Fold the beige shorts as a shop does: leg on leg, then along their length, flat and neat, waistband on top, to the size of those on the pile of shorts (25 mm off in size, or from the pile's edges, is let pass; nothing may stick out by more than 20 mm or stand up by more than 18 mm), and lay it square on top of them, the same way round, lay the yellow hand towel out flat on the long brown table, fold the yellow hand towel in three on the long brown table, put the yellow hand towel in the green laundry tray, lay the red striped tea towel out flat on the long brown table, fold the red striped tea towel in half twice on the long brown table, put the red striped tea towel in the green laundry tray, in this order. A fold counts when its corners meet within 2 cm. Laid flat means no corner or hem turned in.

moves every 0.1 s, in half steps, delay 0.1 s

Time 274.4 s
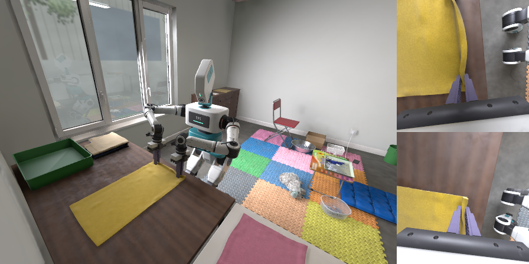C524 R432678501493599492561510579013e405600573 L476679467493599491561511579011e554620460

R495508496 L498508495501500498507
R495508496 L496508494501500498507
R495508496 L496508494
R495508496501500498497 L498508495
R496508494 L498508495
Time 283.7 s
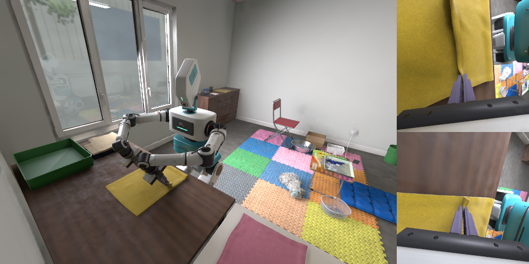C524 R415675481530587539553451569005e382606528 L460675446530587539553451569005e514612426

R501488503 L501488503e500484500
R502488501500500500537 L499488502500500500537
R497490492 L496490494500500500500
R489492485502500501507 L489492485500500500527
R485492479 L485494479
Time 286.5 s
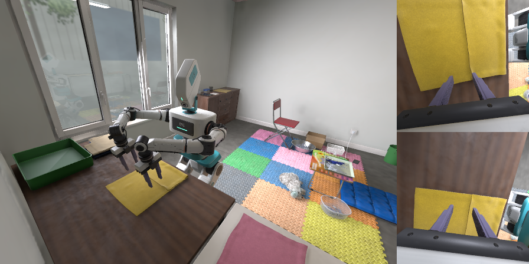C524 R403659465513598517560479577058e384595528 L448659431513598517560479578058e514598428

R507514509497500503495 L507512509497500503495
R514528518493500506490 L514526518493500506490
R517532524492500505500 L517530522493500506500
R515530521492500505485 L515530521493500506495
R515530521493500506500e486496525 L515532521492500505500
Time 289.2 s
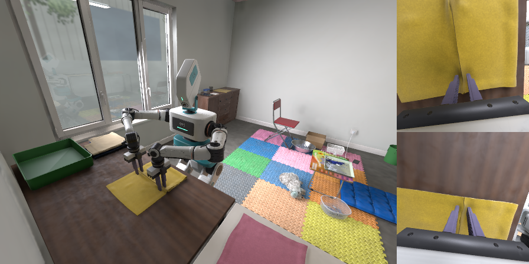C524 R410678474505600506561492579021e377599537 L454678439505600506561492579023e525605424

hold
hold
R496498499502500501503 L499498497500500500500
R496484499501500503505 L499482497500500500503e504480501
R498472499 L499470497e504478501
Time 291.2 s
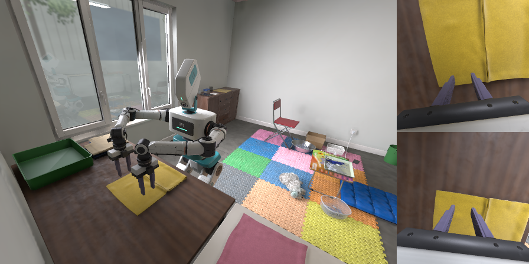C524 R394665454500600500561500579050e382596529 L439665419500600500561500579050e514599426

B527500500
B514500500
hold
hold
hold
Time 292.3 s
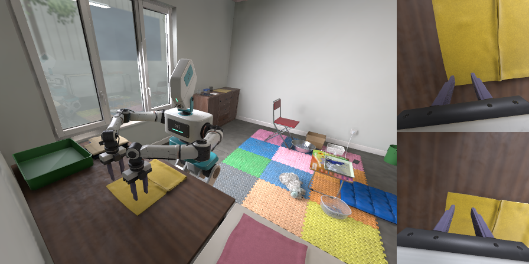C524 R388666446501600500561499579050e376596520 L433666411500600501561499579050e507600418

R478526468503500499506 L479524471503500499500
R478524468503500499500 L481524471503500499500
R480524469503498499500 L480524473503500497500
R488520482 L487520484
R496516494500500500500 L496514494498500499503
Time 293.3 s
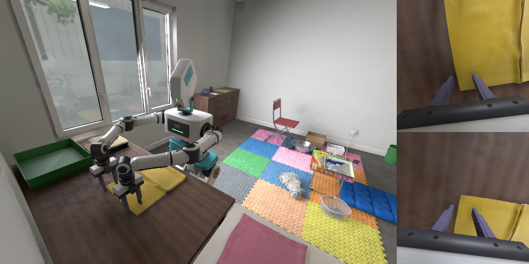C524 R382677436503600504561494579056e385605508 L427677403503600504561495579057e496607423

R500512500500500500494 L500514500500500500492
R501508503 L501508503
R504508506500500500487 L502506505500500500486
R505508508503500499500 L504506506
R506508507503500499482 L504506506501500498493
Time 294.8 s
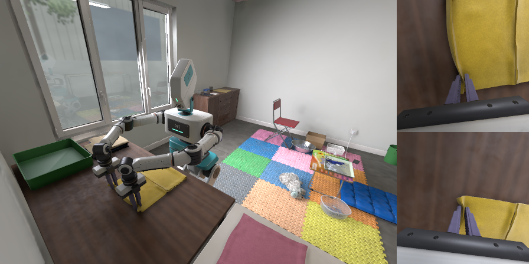C524 R384678440506600507561491579012e383606510 L429678406505600507561492579013e498607421

hold
L501506503
hold
hold
R502506505501500498497 L503506503500500500497
R504506506 L504506506
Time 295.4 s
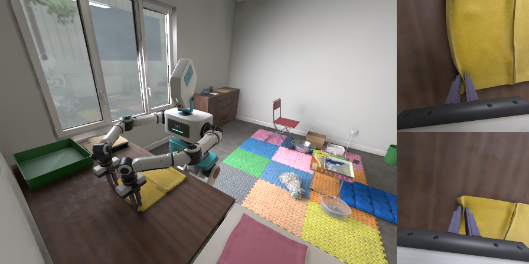C524 R385678440506600508561490579012e383606510 L430678407506599508560490579013e498608422

R504506506
R504506506502500501500 L502506505
R503506503502500501497 L504506506501500498497
R503506503 L504506506
hold
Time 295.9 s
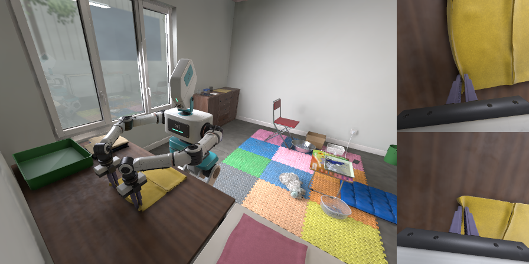C524 R385678441506599508561490579008e383605511 L430678408506600508560490579010e499607421

hold
L501506503502502501497
L501506503502502501507
L502508501501500498507
hold
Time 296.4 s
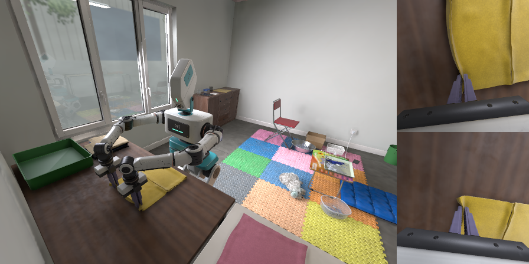C524 R386678441506599508561490579008e382605511 L430678408505600508561490579007e499607421

L502508501501500498507
L502508501500500500507
hold
hold
R500498500497500501500 L499500497498500499500
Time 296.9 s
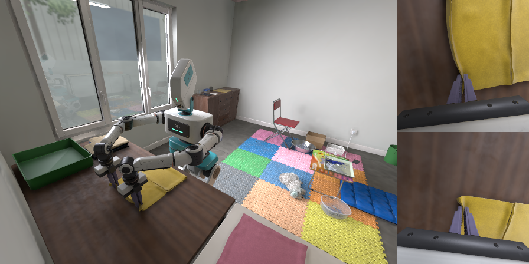C524 R386678442506599508561490579008e382605511 L431678408506599508561490579008e500607421

R499490497497500503500 L498490495496500500500
R496484494497500503497 L496484494494500504500
R496482494494500504500 L496482494494500504507
R496480494494500504500 L496482494494500504507
R495478496494500504500 L496480494494500504507
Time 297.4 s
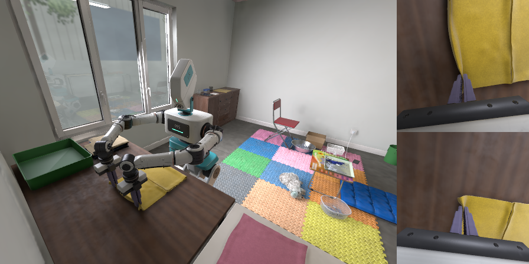C524 R385675441504600505561494579004e381603512 L430675407504600505561494579005e501605420

R502474501494500504500 L500474500494500504500
R506470507492500505500 L504468506493500506500
R505466508491500507507 L507466509491500507500
R507466509491500507500 L507466509491500507500
R510466513491500507500 L510468513493500506500
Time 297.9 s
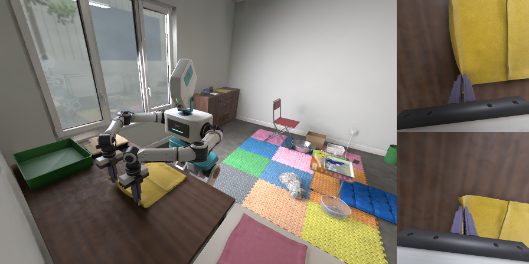C524 R385668441499600498561502579004e378598517 L430668407498600498561503579005e506601419

R512466518491500507500 L512466518493500506500
R514466518492500505500 L514466520491500507500
R514470518493500506500 L514468518492500505500
R508482512 L509482510495500502500
hold
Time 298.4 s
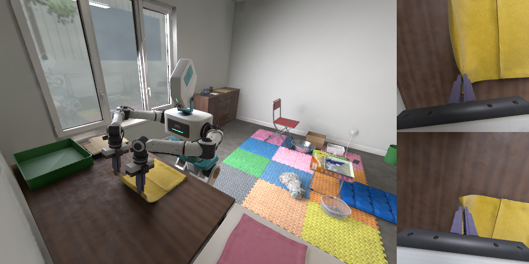C524 R389658446492599490561513579005e374592525 L434658412492599489561513579005e514596417

hold
hold
hold
B499500500
B492500500
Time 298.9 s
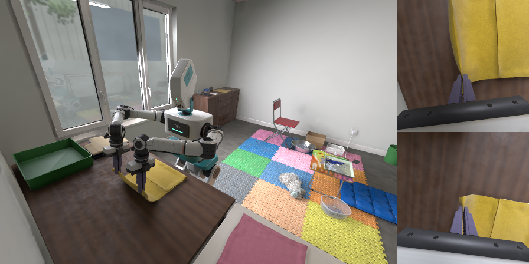C524 R389658446492599490561513578005e374591525 L434658412492599489560514578005e514595417

B480500500
L501498503499500502500 B466500501
R504496501497500501500 B454500501
R502498501 L502498501 B446500501
L502498501 B442500501
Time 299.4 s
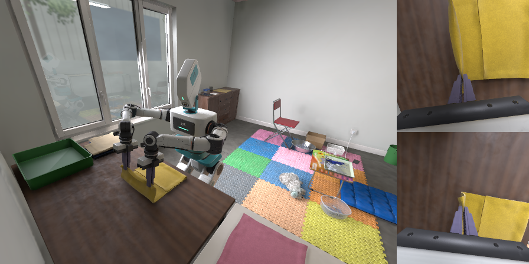C524 R402658462492599489560514579005e386591541 L446658428491599489560514579005e527595433

B441500501
B445500501
B453500501
B463500501
B476500500
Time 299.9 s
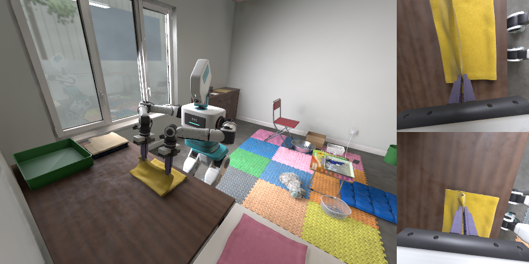C524 R418658482491599489560514579005e401591560 L463658449491599489560514579005e543595452

B490500500
hold
hold
hold
hold
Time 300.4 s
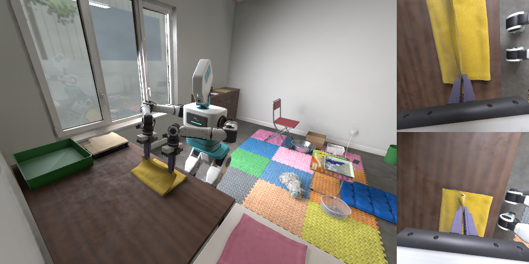C524 R421658485492599489560514579005e405591565 L466658452492599489560514579005e547595457

hold
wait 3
R503510508491500507500 L503510508491500507500
R509518516482500514500 L509518514482500512500
R511520521479500515500 L512520520479500515500
R511520521482500514500 L510520519481500516500
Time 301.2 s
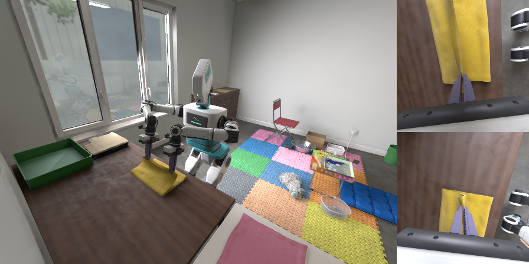C524 R422660487486597482559522578005e402591568 L467660453487597482559522578005e550596456

R510522519482502514500 L510522519481502516500
R511520517479502515500 L510520519482502514500
R512518520482500512500 L510520519482500512500
R512518518486500509500 L511518517485500511500
R512520518487500510500 L513518516487500510500
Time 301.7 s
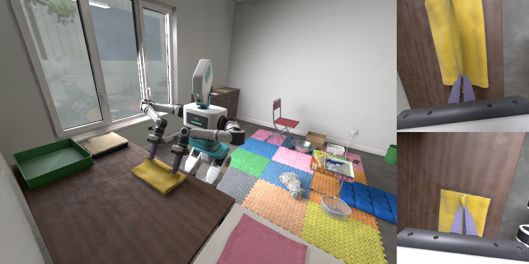C524 R425666493472589464555546570005e399592576 L470666459472589463554546570005e558598455

R513518516487500510500 L513518516488500508500
R511518515487500510500 L513518516488500508500
R511518515487500510500 L511518515487500510500
R510516513490500509500 L510516513488500508500
R509512510493500508500 L508514512492500505500
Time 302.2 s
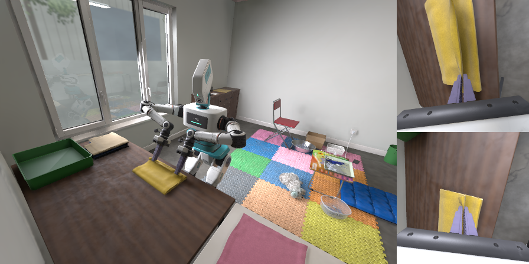C524 R428670497465582454550558565005e398595576 L473670463465582454550558565005e560601454

R506512511493500506500 L507512509492500505500
R507510509494500504500 L505510508493500506500
R502506505497500503500 L504506506497500503500
hold
hold
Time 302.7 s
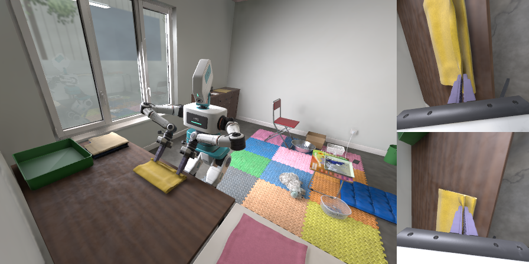C524 R430673499461577450547564561005e398597574 L475673465461577449547564561005e559604454

hold
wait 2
R499498497 L499498497
L497498497
hold
R500500500
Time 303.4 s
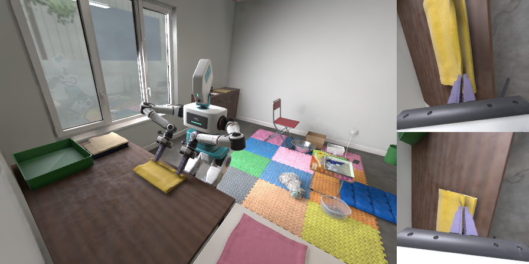C524 R430673499461577450547564561005e398597574 L475673465461577449547564561005e559604454

hold
L502500501
R503500503 L503500503
R504498506 L504498506
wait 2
L500500500
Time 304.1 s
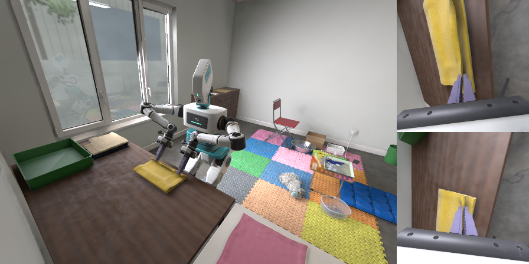C524 R430673500461577450547564561005e398597574 L475673466461577449547564561005e559604454

R500500500
R500498500498500499513 L500498500500500500512
R498494499e504488501 L499494497
R497488497500500500530e502486501 L498488495500500500530e503486503
R498482495 L498484495
R497484497500500500527 L497484497500500500535
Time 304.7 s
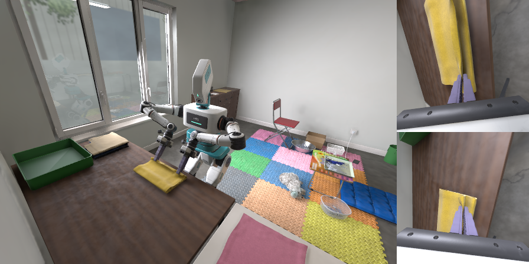C524 R430672499461577449547564561013e398595575 L475671465461577449547564561005e559603454

R504488506 L504488506
R513490516499500502505 L513492516500500500505
R515492521 L517492522
R517492522500500500505 L517492524500500500505
R517494522 L515492521
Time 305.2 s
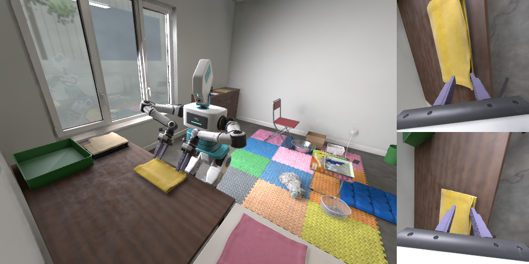C524 R432668502460576449546564561045e399594575 L477668468461577449547564561045e560601454

R515492521500500500505 L514492520498500499505
R511484515 L511484515
R507476509500500500505 L508476512500500500505
R506472507 L507472509
R504474506 L504474506
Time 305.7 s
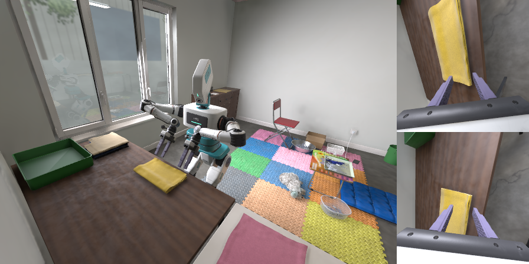C524 R436664507461576449547564561060e399592576 L480664473461576449547565560060e559599455

R502484505 L501484503
L502496501
hold
L500500500
hold
B491500500
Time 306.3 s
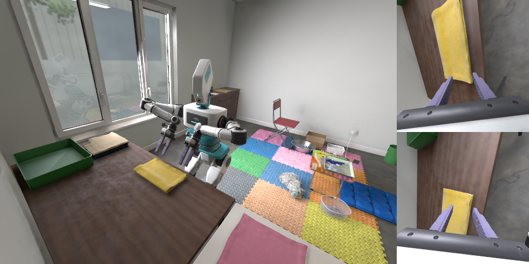C524 R436661508461577449547564561060e399589577 L481661473461577449547564560060e560597455

B476500500
B461500499
B452500499
B451500500
B458500500
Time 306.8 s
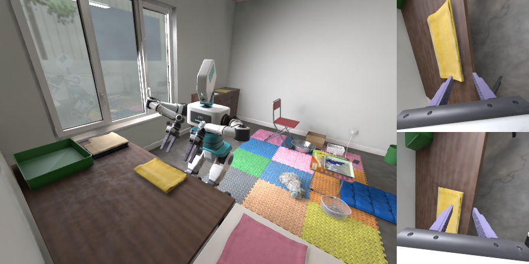C524 R445661519461577449547564561060e408589589 L490661485461577449547564560060e569597467

B471500500
hold
hold
hold
hold
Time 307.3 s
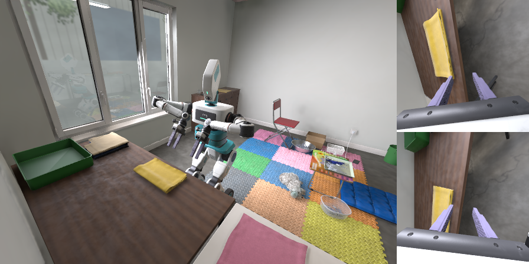C524 R453661530461576449547565560060e416589599 L498661496461576449547564560060e577597477

hold
hold
R486516482497500503518 L486516482497500503518
R474534462492500505537 L472534461492500505536
R469542454491500507500 L469542454491500507500
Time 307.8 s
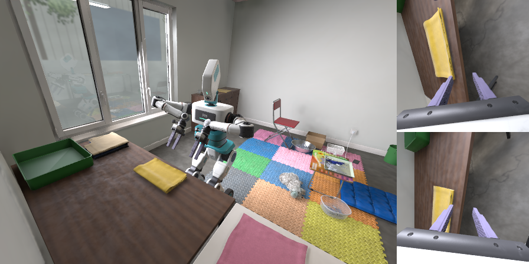C524 R452662528460576448546566560060e416591598 L497662494460576448546566560060e576598476

R470538456490500509540 L468538455490500509540
R469538458490500509540 L468538455490500509540
R471538459492498505540 L469538458491500507540
R474536462495498502523 L471536463494500504523
R476534467497500501511e502516490 L475534469499500504510e490512503
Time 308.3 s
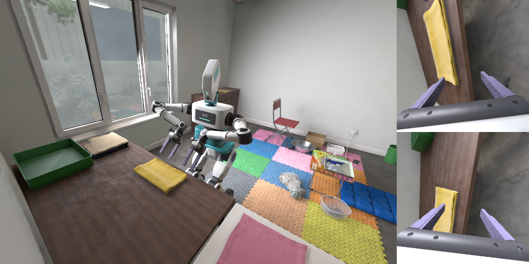C524 R443673516455568442541573554117e416600594 L488673482456568442542573554117e574607476

R479534472 L479534471e494512500
R480532475 L479530472500500500500
R487530484 L487528484
R498526495 L497526497
R500522500 L502524501
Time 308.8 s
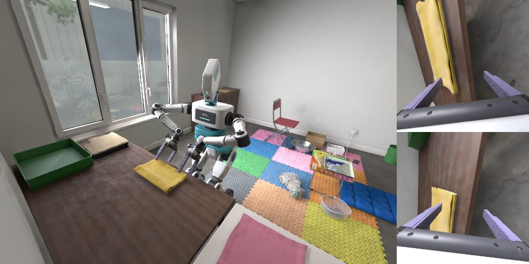C524 R438682509455567442541574553128e416605592 L482682474455567441541574553127e572611476

R500526500 L500524500
R500526500 L500526500
R500522500 L500524500
R500514500 L500514500
hold
